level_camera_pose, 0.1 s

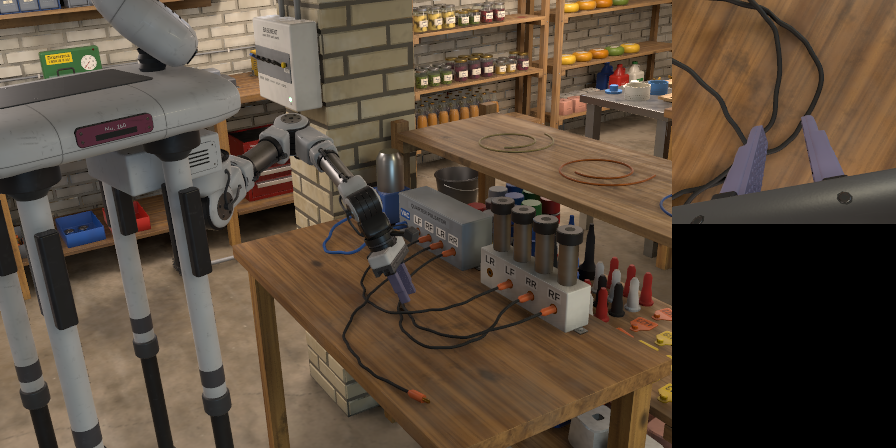R 109 759 1436, 38 92 -14, -38 1 -93, 33. Base. Camera 858, -2 38 93, 100 6 0
R527690609538592486462501407033 B500500500

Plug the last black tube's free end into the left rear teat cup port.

R526691593536592482452501412033
